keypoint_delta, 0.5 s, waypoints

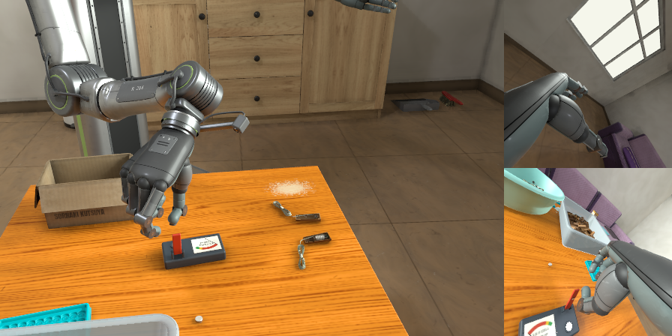R -146 445 599, -10 98 -19, -37 -22 -90, 20, tips 20 30 128, 20 82 130, 7 52 89, -12 48 79, -25 46 71. L 345 191 1382, 17 6 -98, -98 -8 -18, 114, tips 18 13 147, 25 -124 148, 5 -124 149, -15 -125 145, -33 -123 122. Camera 546, 0 48 88, 100 1 0

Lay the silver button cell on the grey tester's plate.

R526491473473494477507494486t500505500i501493500m500500500r500500499l500500500 L500500500500500500500500500
